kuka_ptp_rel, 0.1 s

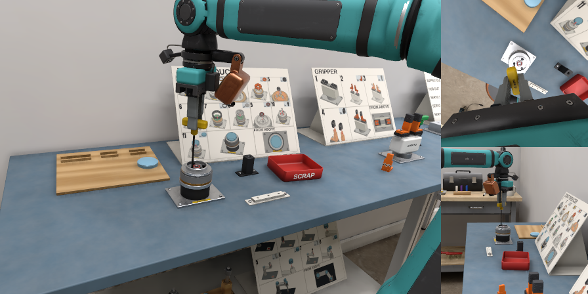R joints -21 -14 105 0 89 162, 479 164 1042, 0 0 -100, 63 -77 0, 17. Camera -116 491 1258, 77 -52 -37, -53 -84 8

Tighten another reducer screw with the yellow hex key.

PTP_REL {A1 0.01, A2 0.01, A3 -0.27, A4 -0.01, A5 0.23, A6 -2.03}
GRIP(7.6)
